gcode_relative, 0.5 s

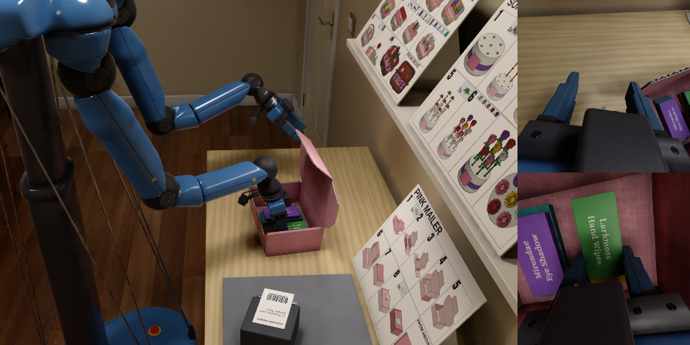R 527 -1 36, 26 2 -97, 10 -100 0, 49. L 621 299 202, 70 -25 -67, -34 -94 1, 65. Base. Camera 321 -1268 1049, 9 84 -54, 100 -10 1

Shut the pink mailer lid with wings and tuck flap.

T1 G91 G1 X0.1 Y0.0 Z-7.2 A0.2 B0.0 C0.0 S41.1
T2 G91 G1 X9.0 Y-24.5 Z0.3 A0.3 B-0.1 C0.3 S64.7
